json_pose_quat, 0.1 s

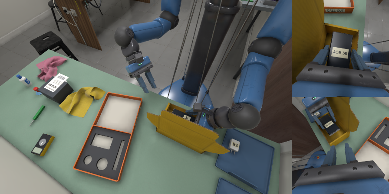R 475 -153 176, 33 61 -72, 88 -47 0, 30. L 513 36 94, -2 -60 -80, -100 3 0, 69. Base. Camera 776 7 650, -45 -28 -85, -44 90 -6
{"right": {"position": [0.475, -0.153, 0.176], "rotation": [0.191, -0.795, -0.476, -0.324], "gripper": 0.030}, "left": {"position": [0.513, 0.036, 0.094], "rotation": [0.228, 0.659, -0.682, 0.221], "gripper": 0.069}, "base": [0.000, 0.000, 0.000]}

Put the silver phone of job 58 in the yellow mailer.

{"left": {"position": [0.513, 0.037, 0.090], "rotation": [0.228, 0.660, -0.681, 0.221], "gripper": 0.060}}
